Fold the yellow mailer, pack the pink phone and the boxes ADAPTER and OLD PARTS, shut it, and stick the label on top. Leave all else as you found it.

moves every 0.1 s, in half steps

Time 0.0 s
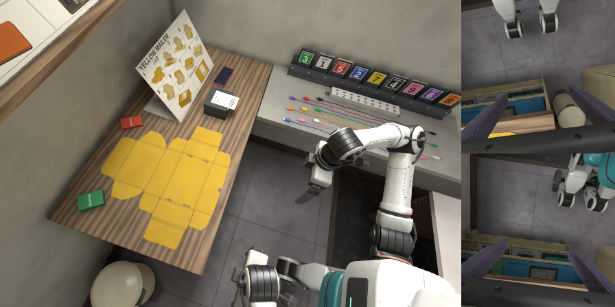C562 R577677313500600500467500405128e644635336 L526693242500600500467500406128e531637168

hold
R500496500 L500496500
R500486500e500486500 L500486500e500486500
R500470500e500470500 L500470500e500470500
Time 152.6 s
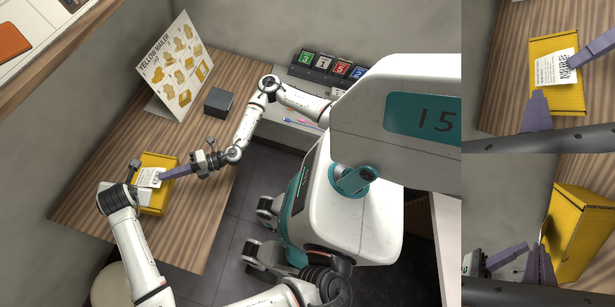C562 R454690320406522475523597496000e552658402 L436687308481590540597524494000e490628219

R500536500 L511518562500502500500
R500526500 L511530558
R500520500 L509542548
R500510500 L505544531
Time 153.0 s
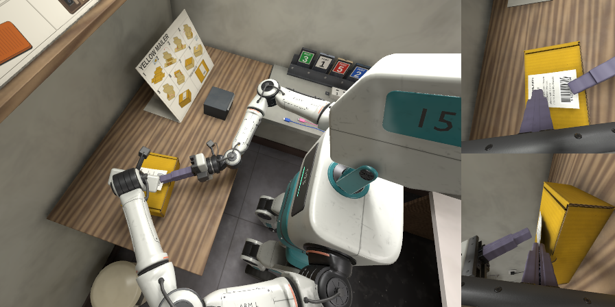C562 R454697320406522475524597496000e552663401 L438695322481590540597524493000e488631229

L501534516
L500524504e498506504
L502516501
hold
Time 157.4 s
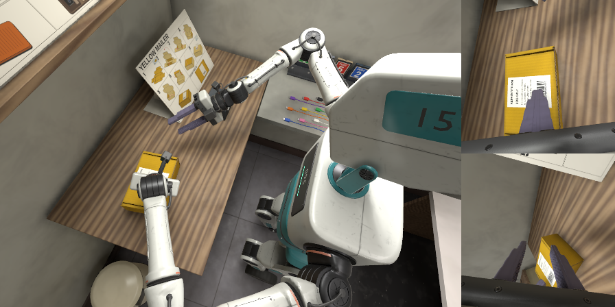C562 R463680367416547473551586491051e580623421 L452692317481590540597524493008e490627219

L494438418500500500540
L492454404500500500540
L492464397498500499532
L492466397e541498426
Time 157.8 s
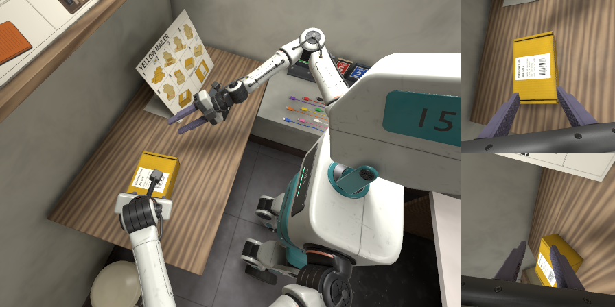C562 R463680366416547473551586491051e580623421 L451681296480589540597524493080e497626202

L492466397
L493466402
L494474422
L496482447
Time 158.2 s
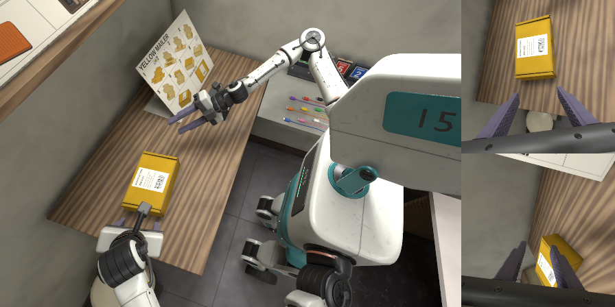C562 R463680366416547473551586491051e580623421 L449674276480589540597524493080e506627189

L498492475
L500498491500500500500
hold
hold
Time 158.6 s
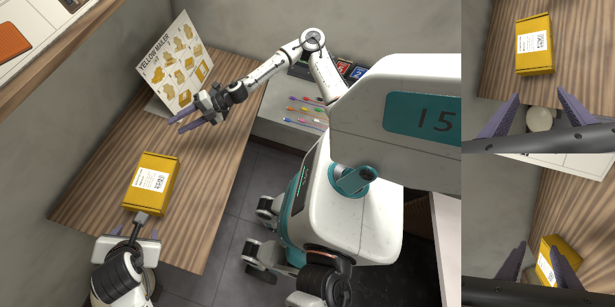C562 R463680366416547473551586491051e580623421 L449672272481589540597524493080e507627187

L499500502
hold
hold
hold
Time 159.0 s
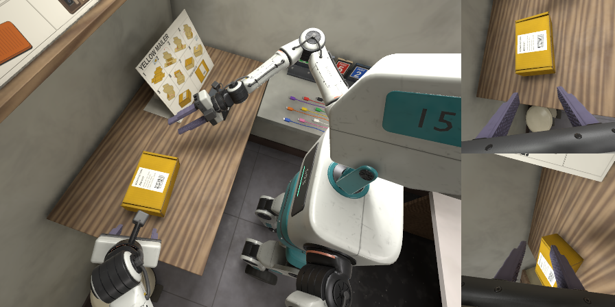C562 R463680366416547473551586491051e580623421 L449672272481590540597524493080e507627187

hold
hold
hold
hold
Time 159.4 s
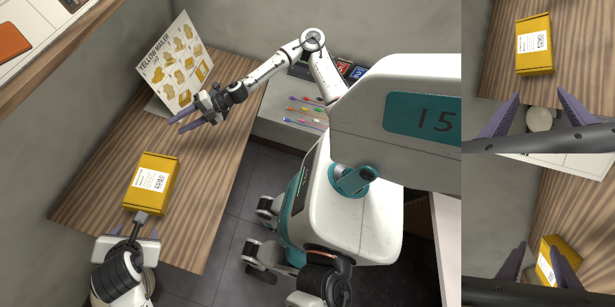C562 R463680366416547473551586491051e580623421 L449672272481590540597524493080e507627187

done
